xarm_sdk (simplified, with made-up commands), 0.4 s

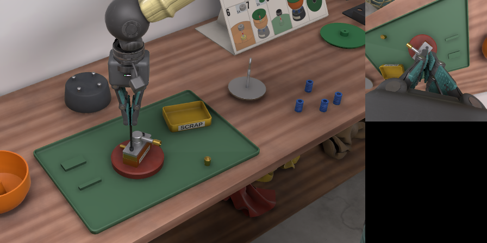R 722 115 164, 0 0 -100, 75 66 0, 4. Camera -2 807 957, 50 -59 -63, -75 -66 3
arm.set_servo_cartesian([721.8, 115.1, 163.9, -180.0, 0.3, 131.0])
arm.set_gripper_position(29)

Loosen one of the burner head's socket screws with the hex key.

arm.set_servo_cartesian([725.6, 124.1, 161.8, -180.0, -0.3, 183.3])
arm.set_gripper_position(1)
